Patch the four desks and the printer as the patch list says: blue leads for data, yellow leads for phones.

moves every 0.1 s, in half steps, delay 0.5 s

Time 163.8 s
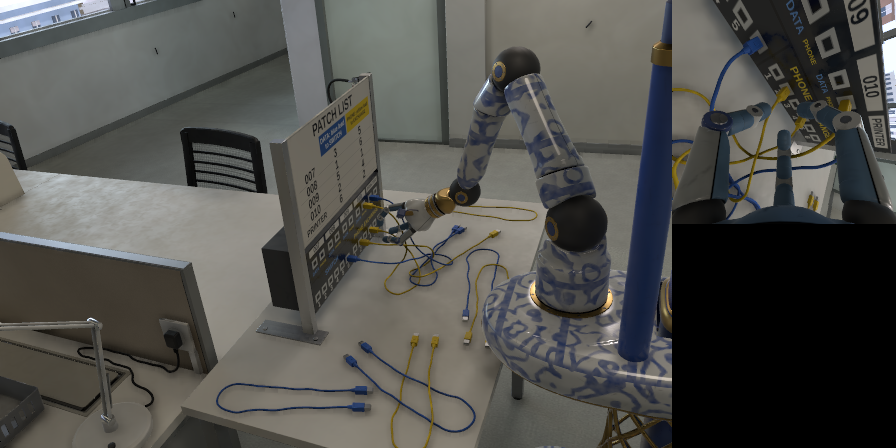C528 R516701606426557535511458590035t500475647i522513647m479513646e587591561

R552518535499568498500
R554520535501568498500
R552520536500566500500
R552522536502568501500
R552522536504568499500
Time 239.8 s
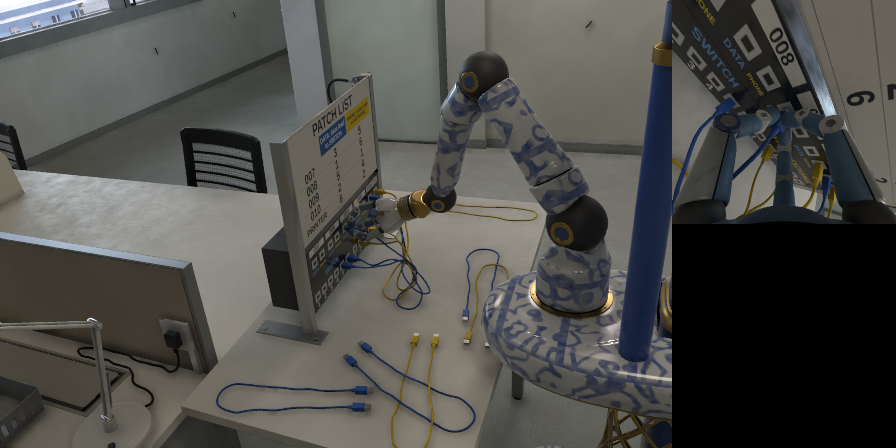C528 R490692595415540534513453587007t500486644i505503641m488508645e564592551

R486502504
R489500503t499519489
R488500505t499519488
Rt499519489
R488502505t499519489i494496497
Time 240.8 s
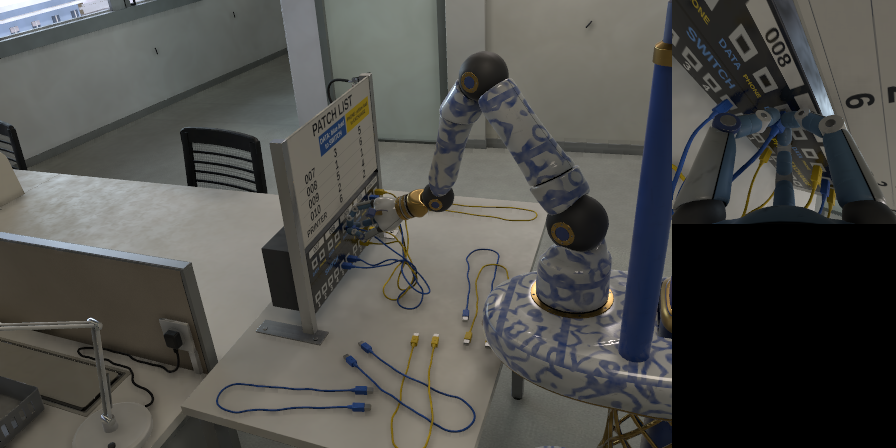C528 R489692595415540534513453587007t500486644i505502641m488507645e564592551

Rt499519489
Rt498519489
R489502503500498500500t499512494i497498499m514486490
R493502502t500502499i499500500m503497499
R496500499t500499500i501500500m499500500
R498500499
R505502497m501499499
R515502492498502499500
R522500488497504497500t500502499
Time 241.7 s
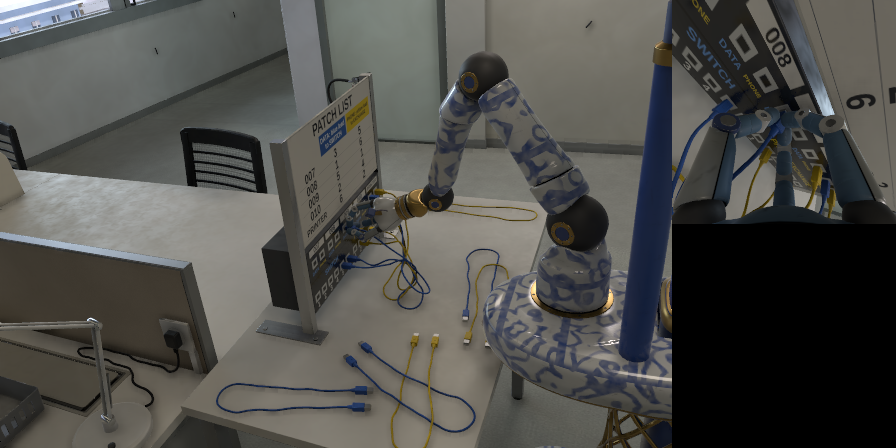C528 R489692595415540534512453587007t500485644i505502641m488507645e564592551

R526496489497504495500i499500500
R522494490496504493500m502498499
R512498495496504493500t500500501i503502501m500499500
R502500499495504494500t500498502i507505504m498501501
Rt500497502i508506505m497502502
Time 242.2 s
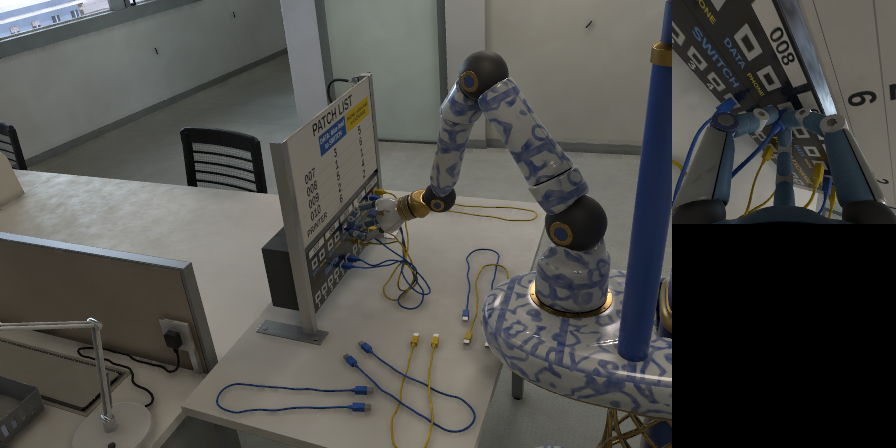C528 R491693594415541534513453587011t500484645i506502641m486509645e564592551

Rt500497501i507505504
Ri505503502m498501501
R498500499i503502501
Rt500503501i498499501m503498500
R500500500m504498500
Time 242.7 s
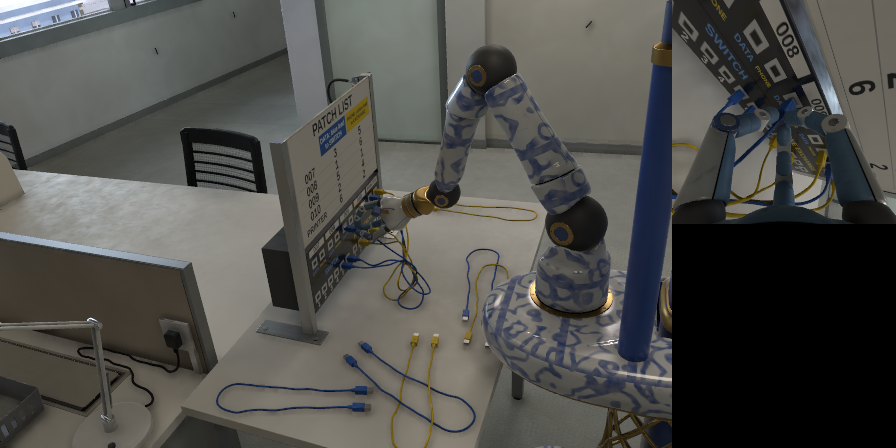C528 R495692593419547536514456589012t500484645i510505643m487508645e567588547

Rt500504500m504498500
Rt500505500i496498500m504498500
Rt500504499i496498498m504498498
Rt500501500i499499500m501500500
Rt500502499i496498498m503498498
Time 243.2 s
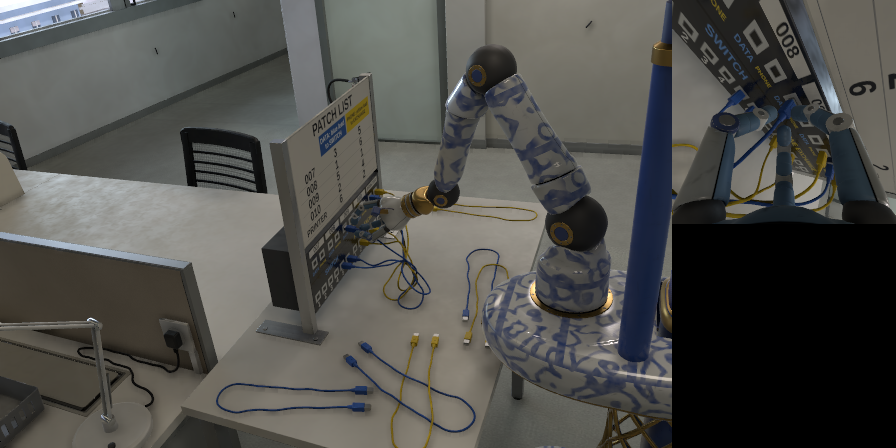C528 R494692593419547536514456589018t500483646i515509646m485508646e567588547

Rt500508496i490494495m510494495
Rt500514493i482490489m517490489
Rt500513493
Rt500508496i493496496m510493494
R498500501t500503499i500501501m504496498
Ri501501501m503497498
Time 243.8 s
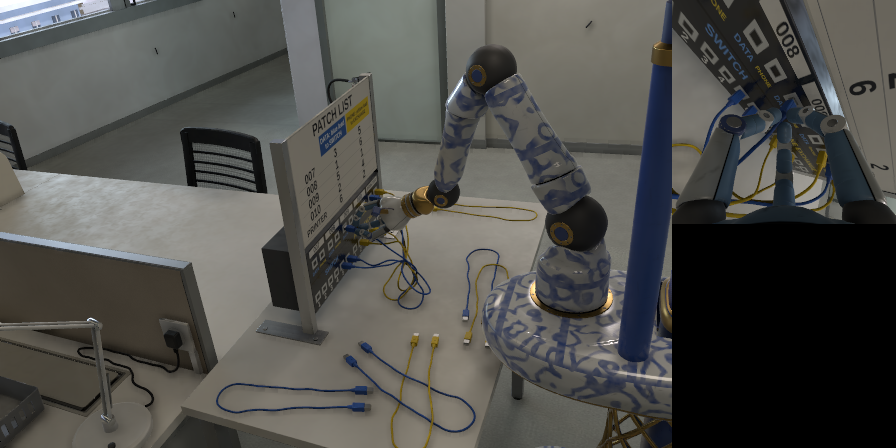C528 R495692593419547536514456589008t500488646i510506646m490506646e567588547

R493500502m504496498
R491500503
R491500503
R491500503
R488500505
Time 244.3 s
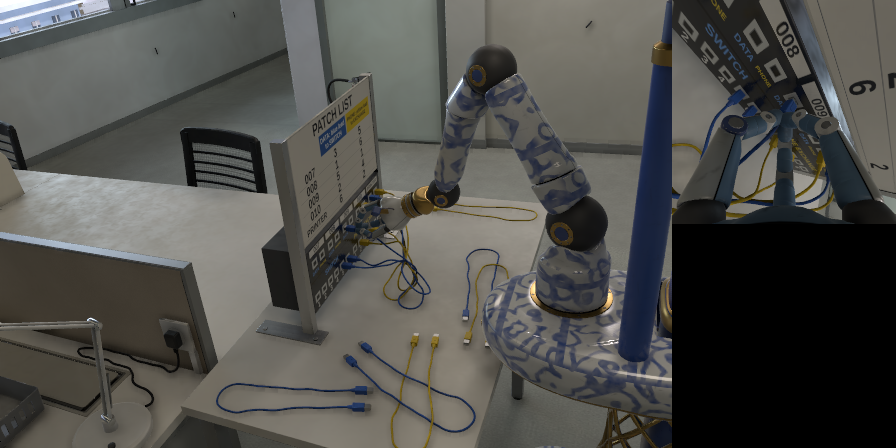C528 R495692593419547536514456589000t500490645i503501642m493505645e567588547

R486500504
R484500504
R484502504
hold
hold
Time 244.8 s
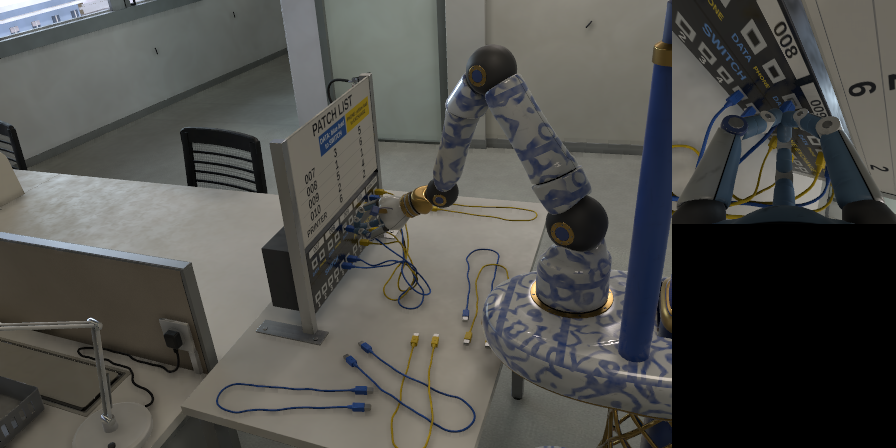C528 R494692593419547536514456589001t500490646i505502643m492505645e567588547

R486500504
R484500506
R482500505
R482502505
R482502505
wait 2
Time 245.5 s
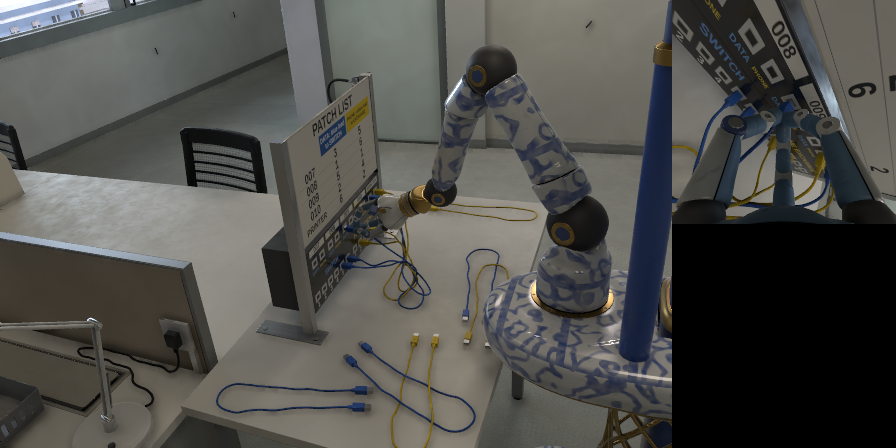C528 R493692594420548536514456589002t500489646i504503643m490505646e567588547

R479502506
hold
R477500506
R477500508
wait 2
R477502508
R474502509
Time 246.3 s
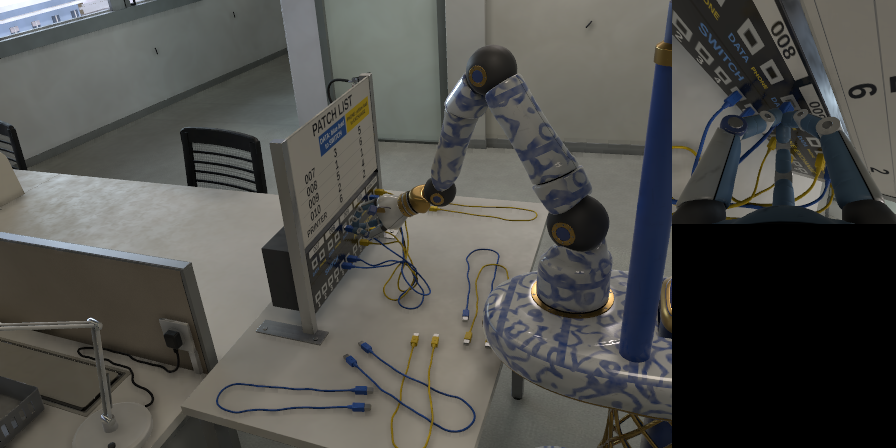C528 R493692594420548536514456589003t500490646i504503643m489505646e566588547

R472502508
hold
R477504508
hold
hold
R486504504t500503499i501500500m507497497
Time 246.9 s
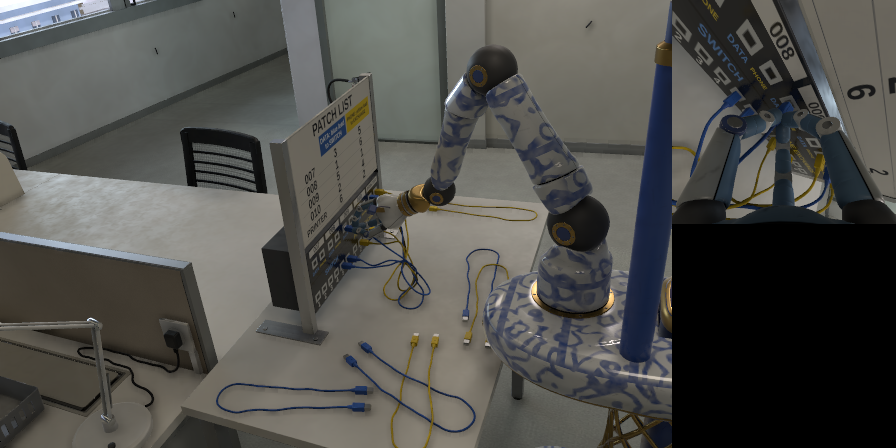C528 R492692594420548536513456589003t500489646i504503643m489505646e566588547

R492504500t500496500i508504502m500501499
R496504499t500488501i515508503m493505500
R501504498t500485501i516509503m490506500
R505502497t500487501m489507501
R510500495t500494501m494504501
R517496493499500498500t500499500
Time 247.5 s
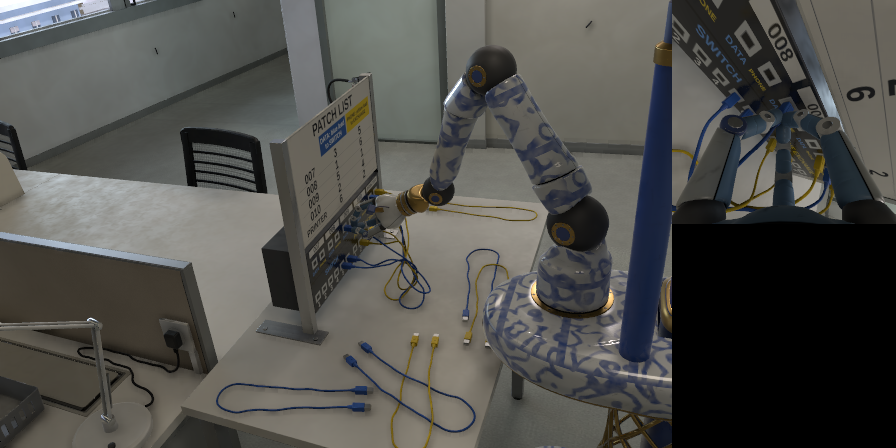C528 R492692594420548536513456589003t500490645i504503643m488506646e566588547

R524490489496500493500
R543482484494500486500i501500500
R555476477491502481500
R561474464490504478500
R552478451491506481500
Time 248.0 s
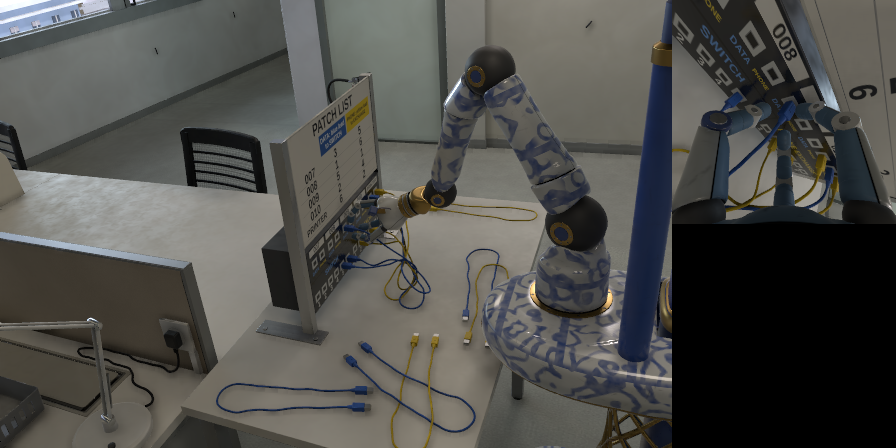C528 R493692593419547536513456589034t500474647i521512646m478513647e566588547

R508492431493514488500
R462510411494522492500
R439528396495524494500
R443540391499524498500
R457552380498526499500
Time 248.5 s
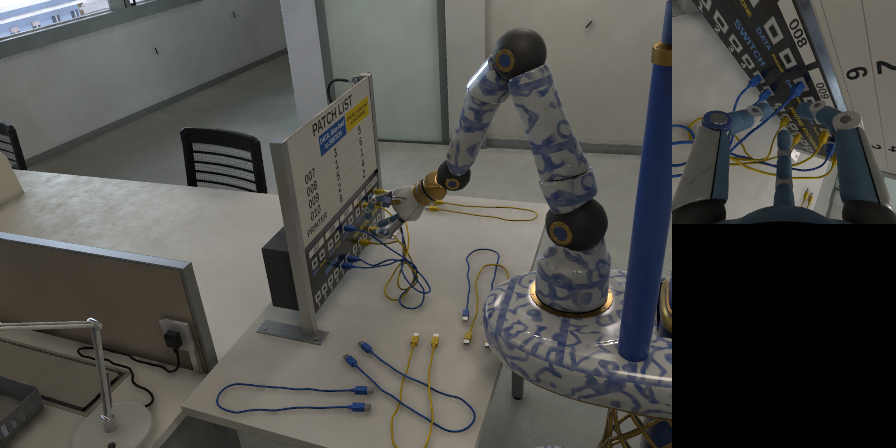C528 R508687585429562534509460591035t500475646i522512646m478513647e580578533

R468562369498526499500
R483560363500528500500
R493554362500528500500
R501550365501528502500
R503554373501528502500
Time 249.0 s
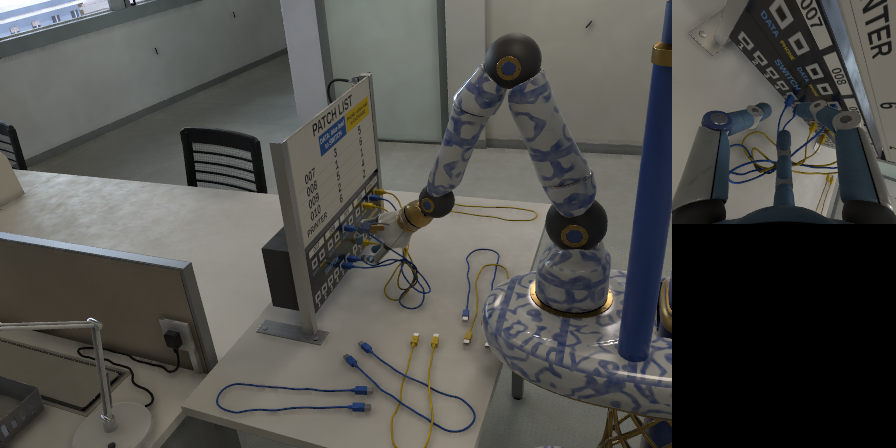C528 R497693562439565545525462589035t500475646i522512646m478513647e571578522

R505564407503522503500
R505574449503514503500
R501568484503506503500
R499552502
R498532506500500500500
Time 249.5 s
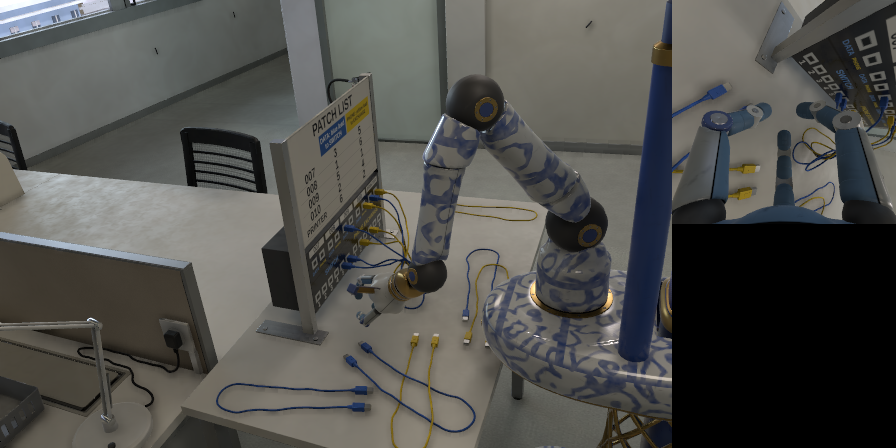C528 R494708526451564559546462580035t500475646i522512646m478513647e550589503

R499512504500500500500
hold
hold
R493512536i499500500m502499499
R487526565t500504499i494497498m507496497
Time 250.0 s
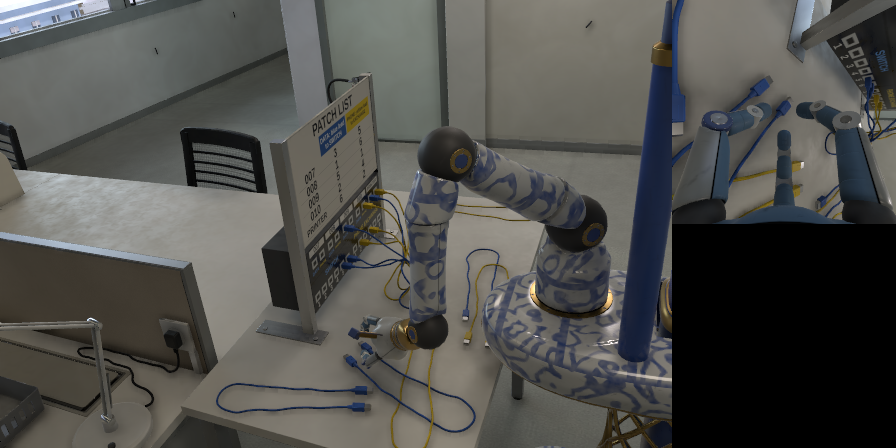C528 R495724517456561565554460574035t500475646i522512646m478513647e536606490

R489532557t500501500i499500500m502499500
R494530527498498499500t500504499i495497498m505497498
R498524508t500499501i502501501m498501501
R501516502
R502508501
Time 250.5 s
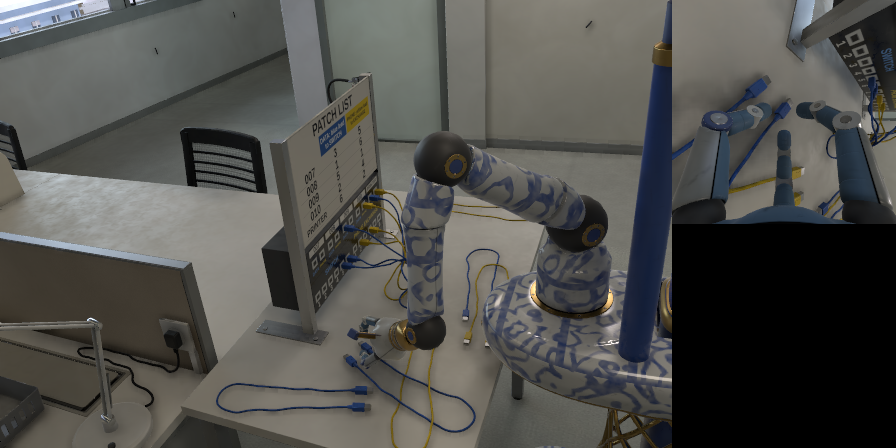C528 R494727522456561566554460574034t500475646i521512646m479513647e534608491

Rm497501501
Rt500495501
Rt500495502m496501502
Rt500499502i498499500m499499501
Rt500505502i493496500m504496501
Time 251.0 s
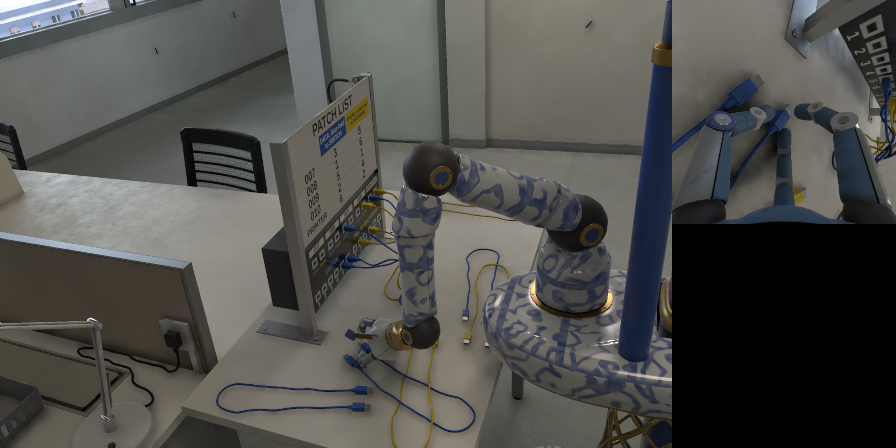C528 R492733527455562565554461575027t500480645i520512646m482511646e529613494

Rt500509501i490494500m508494501
Rt500502499i495497498m503496498
Rt500509494i485492491m514490491
Rt500517489i478488483m523484482
Rt500520489i478487483m525483481
Rt500513494i492495495m516486489
R500502500t500514493m518485487
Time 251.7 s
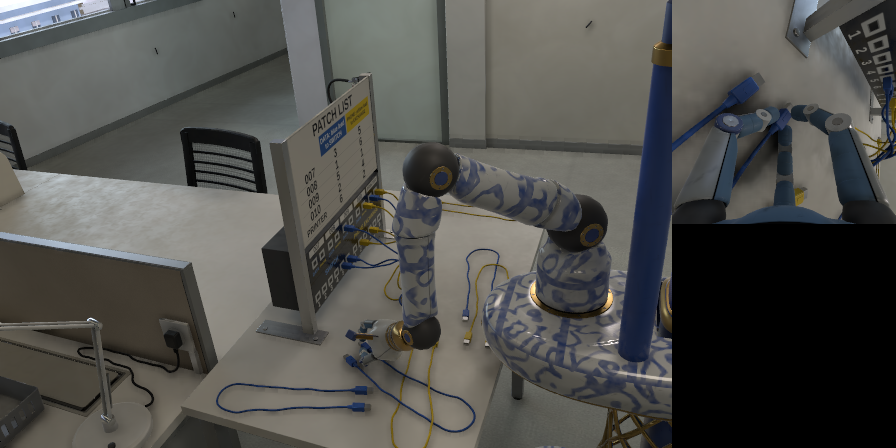C528 R492733527455562564554461575015t500486646i514508647m487510647e529614494

Rt500516491i492495496m521483484
R500504500t500518489i490493494m523481481
hold
hold
Ri490494494
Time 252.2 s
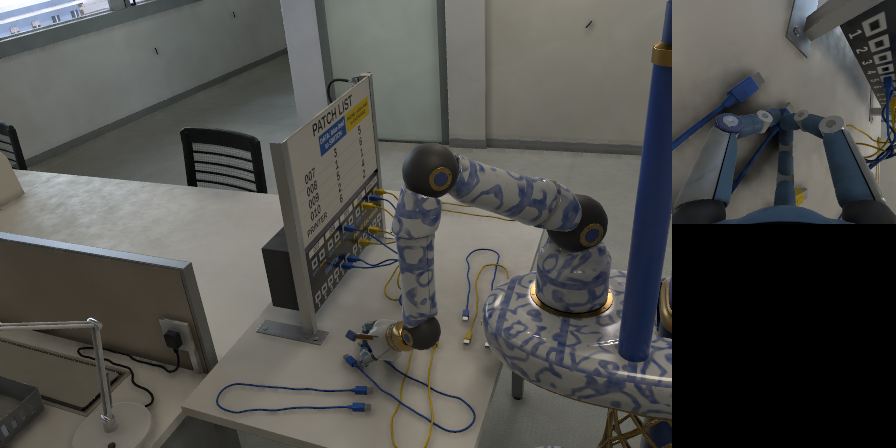C528 R493733527455562565554461575005t500487645i503502639m489510645e529614494

hold
Rm522480481
hold
hold
R500506500
R500508500t500519489i491494495m522479481
hold
R500510500m521478480
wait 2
R500502500
R500492500
R500478500t499519488i492495496m522477480
R502464501t499517489i495497498m519479482
R500458500t499514493i501500502m514481487
R500462500t499514492
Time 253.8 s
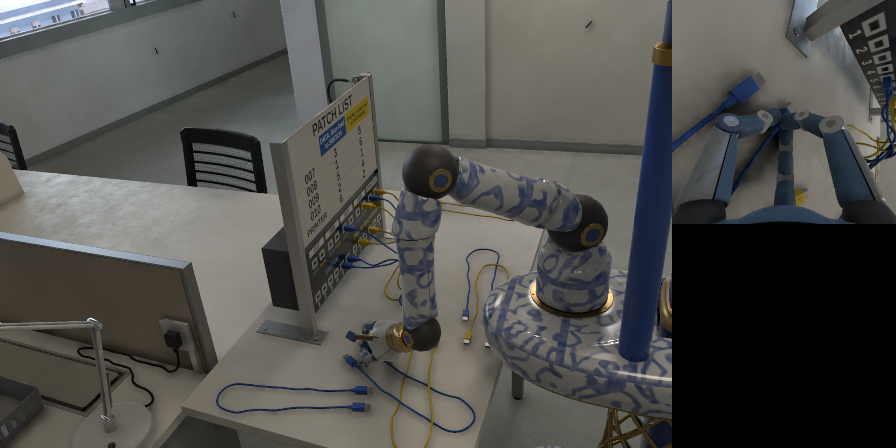C528 R492734527455561565554461574005t500488644i504502639m489509645e529614494

R500478500t499514492i501501501
Rt499515492
hold
hold
R500514500
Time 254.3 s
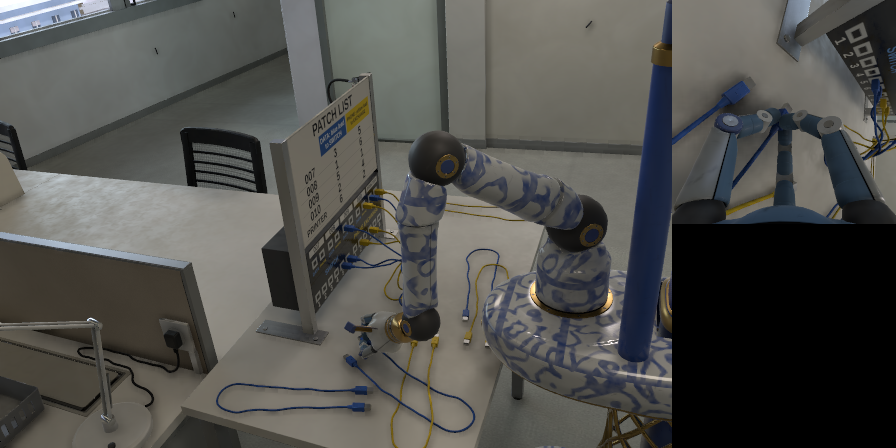C528 R493727527455562564554461575005t500487645i502501640m488508645e533608495

R500530500
R500536500
R500532500
R500524500
R500516500
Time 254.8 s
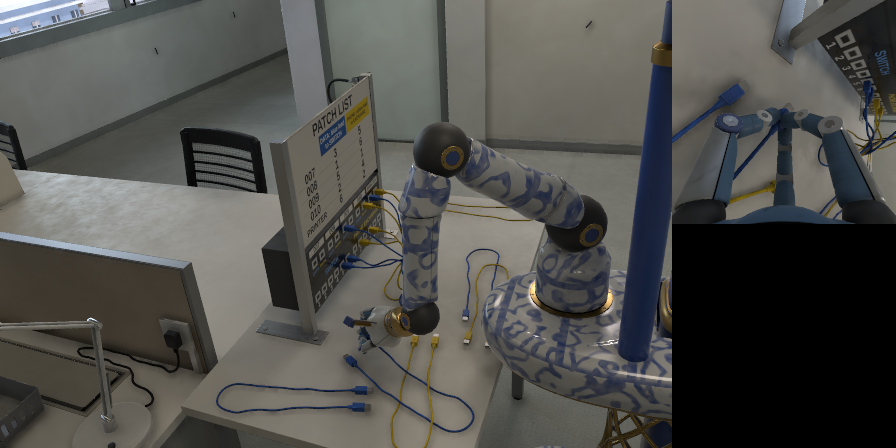C528 R493724527455562565554461575006t500486645i504502641m488508645e534606495

Rt499515491m514480486
R502502501
hold
hold
Rt499512494i500500501m514488491
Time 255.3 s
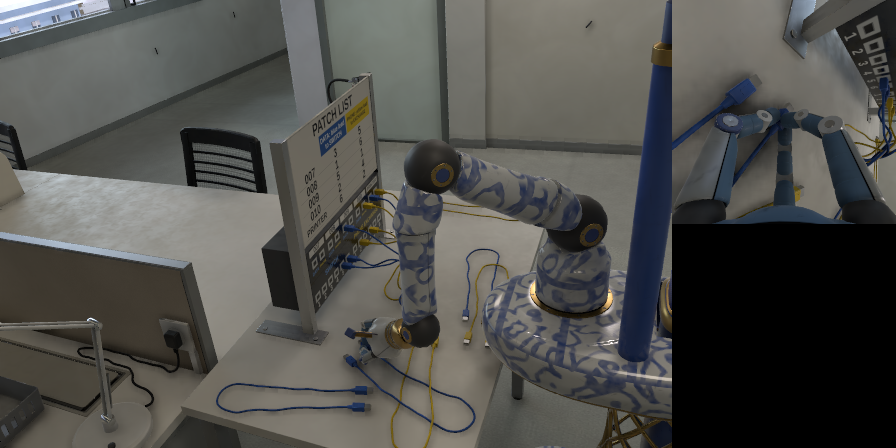C528 R492732527456562565554461575006t500486645i504502641m488508645e530613494

Rt500504498i500500501m504495497
Rt500499500i501500500m499500500
Rt500498500i501500499m498500500
Rt500498500i502501500m498500500
Rt500497500i503502500m498500500
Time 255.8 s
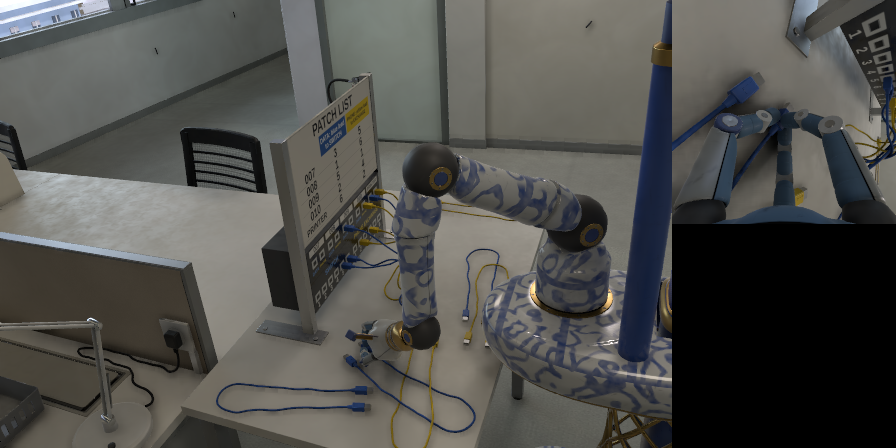C528 R493733527455562565554461575006t500486645i504502641m488508645e529614494

hold
Rt500497500m498500499
hold
hold
Rt500498501
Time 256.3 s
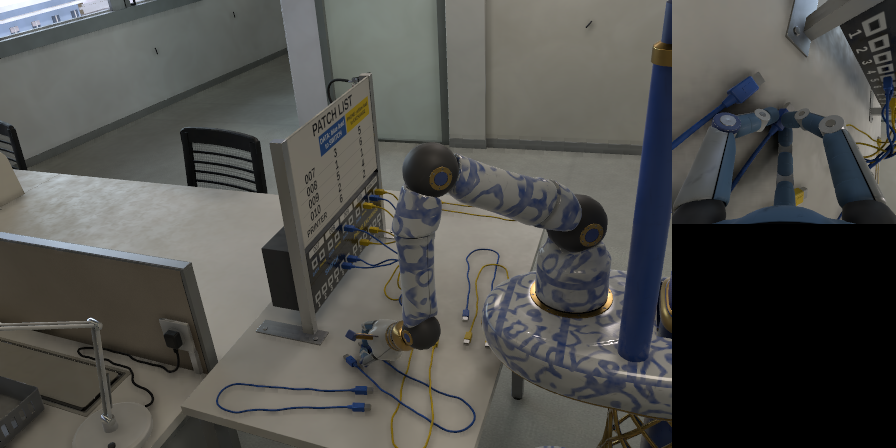C528 R493733527455562565554461575011t500484645i506503641m486510646e529614494

hold
Rt500497501m500500501
Rt500493502i506503502m497501501
R501492490t500490502i510506503m495502501
R503482478t500488503i511506504m493503502
R506472466502500501500t500491502i509505503m496501501
R510466461t500500501i506503503
R508470467t500503500i503502502
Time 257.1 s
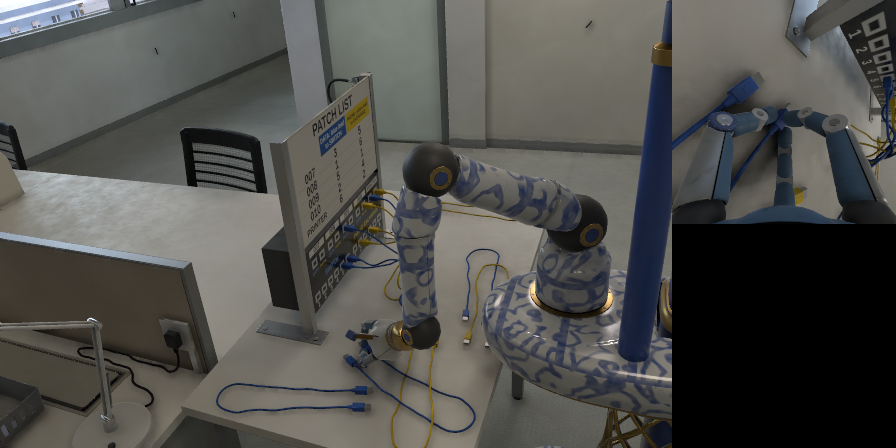C528 R493733527455562565554461575014t500483644i508504641m484511645e529614494

R503480476
R502488488i501501500
R501496496
Rt500501500
hold
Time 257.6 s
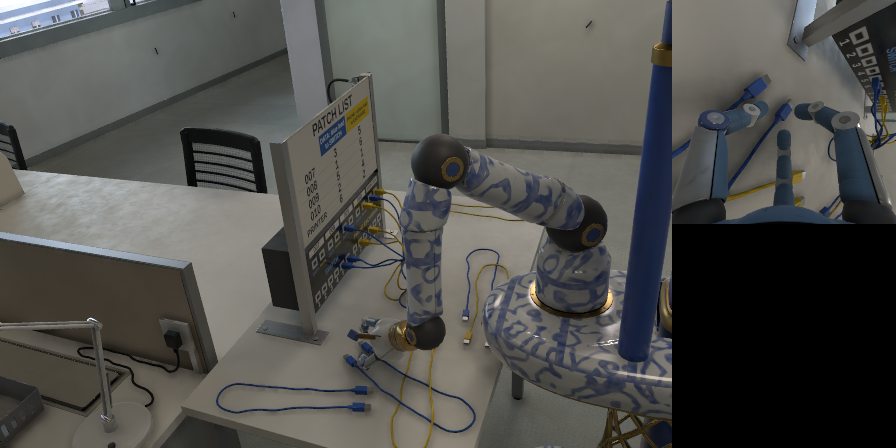C528 R494727520455561565554460574035t500472647i520511646m479512646e533609491

R498502506
R494512534500498500500t500504498i495497498m505497498
R492524560500494500500t500501500i499499500m501500500
R495532553t500503499i497498499m503498499
R498530527t500506498i494497498m506497498
R498524508t500499500i501501501m499501501
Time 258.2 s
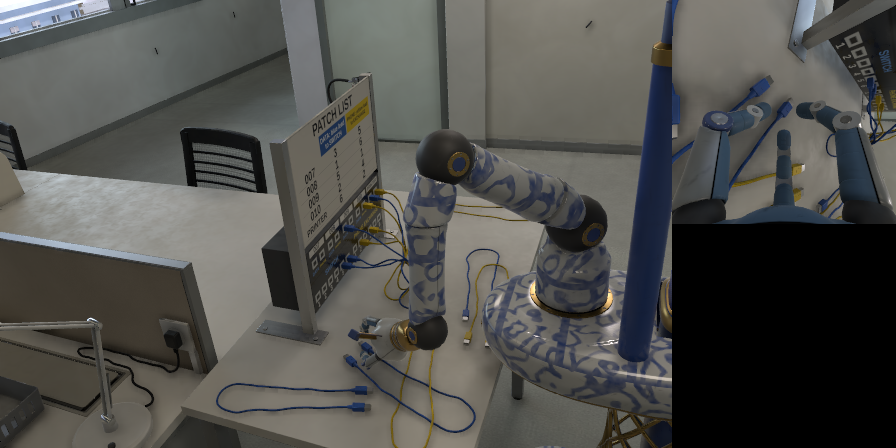C528 R495725518455561565554460574034t500475647i522512646m479512646e535607490

R499516504
R499508502
Rt500496502m497501501
Rm496501501
Rt500495503
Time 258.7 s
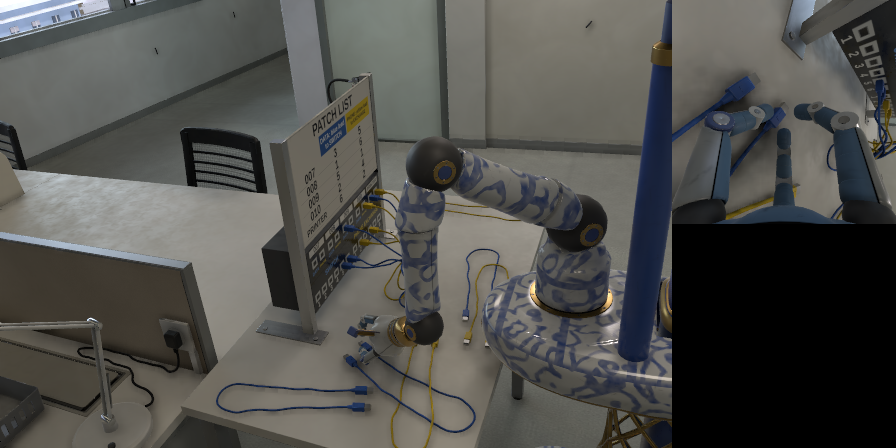C528 R493731527454561564552460576026t500479646i518510645m482510645e530612494

Rt500498502i498499500m499499501
R502506501t500504502i493496500m505495501
Rt500509501i490494500m508494501
R502508501t500503499i493496497m505495497
Rt500511494i483490490m515489490
Rt500517489i477487482m524483480
R500504500t500519489i479488484m525482481
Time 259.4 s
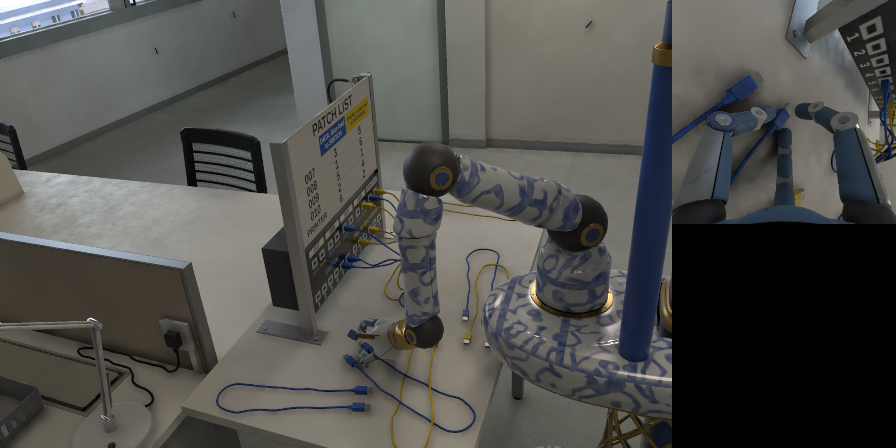C528 R493733528453561564552461576026t500481646i520511647m482512646e529614494

R500504500i485491489
Ri487492491
Ri487493492m523481481
hold
hold
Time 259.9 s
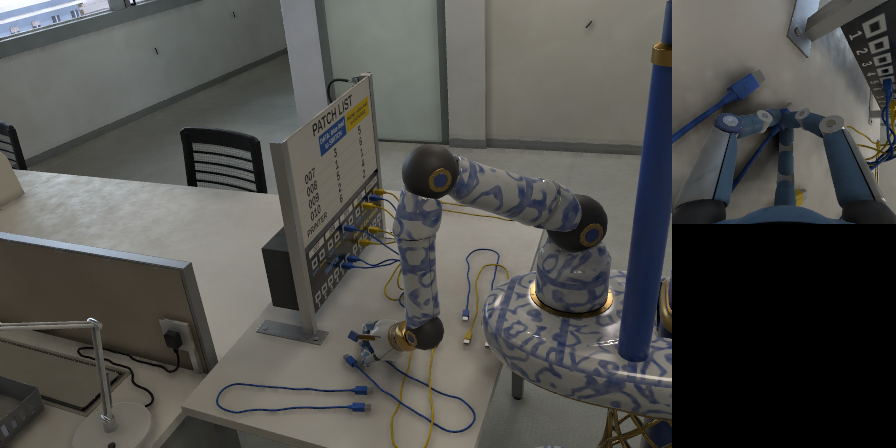C528 R493734528453561564552460576006t500488644i505503640m489510645e529614494

R500500500
R500492500
R500478500m522480481
R500464500t500516491i492495495m520481483
R500460500t500512494i497498499m515483488
R500462500
R500476500i497499499
Rt500513493
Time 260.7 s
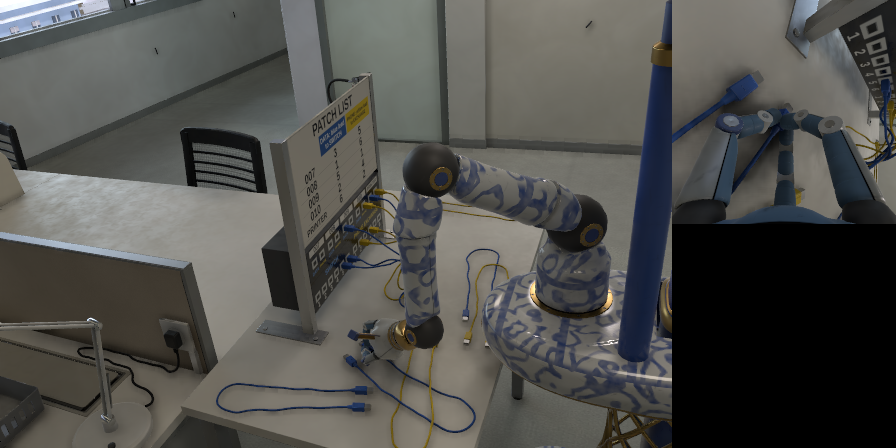C528 R493732528453561564552460576005t500488644i503502640m489510645e529614494

hold
hold
R499484498494498498500m515483487
R499466498489498495500
R498446508483492487500
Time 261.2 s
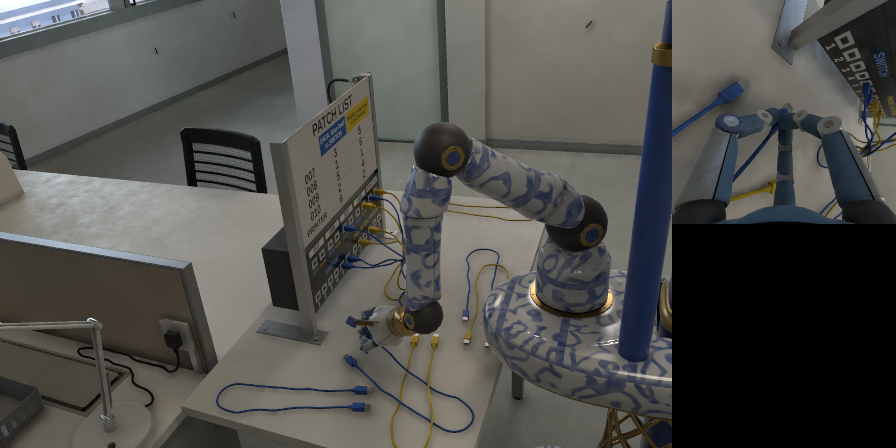C528 R493724528454561564552460576005t500487645i503502640m488509646e535606495

R494432525480484484500
R499430560485472487500t499515491m516481486
R508438592493462496500t499517490i495497497m519480484
R518444614500456500500t499516491i496498498m517481485
R523454620503456503500t499517489i495497497m519480483
R504482612505462506500t499520488i493496496m521479481
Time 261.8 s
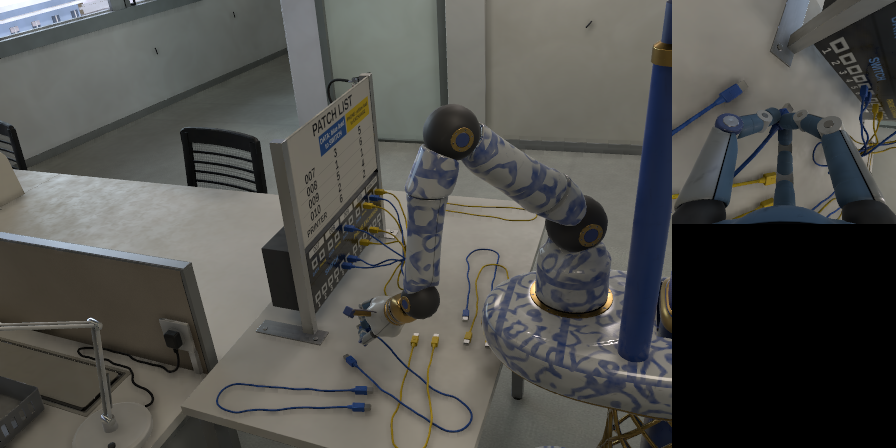C528 R493718528455568558548463580005t500487645i503502640m488509646e541597500

R477514597505472506500t499521487i492495495m523478479
R461540568506484508500t499519489i495497497m520479482
R459550533507492512500t499521487i493496495m523478479
R466546511509498519500t499521487
R477538506511500526500t499521487
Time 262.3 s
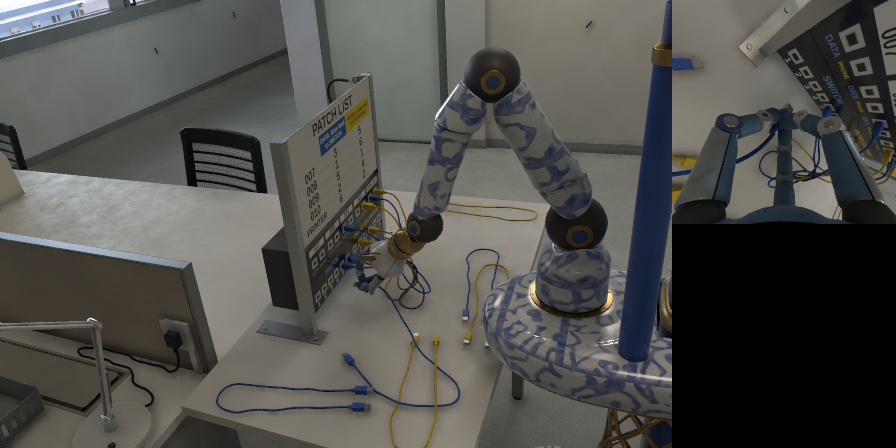C528 R495702551443573537516466593005t500487645i503502640m488508645e563582521

R489526501513500525500t499521487
R496516499511500520500
R499508498507500512500t499516491i501500501m517480485
Rt499515491i502501502m515480486
Rt499515491
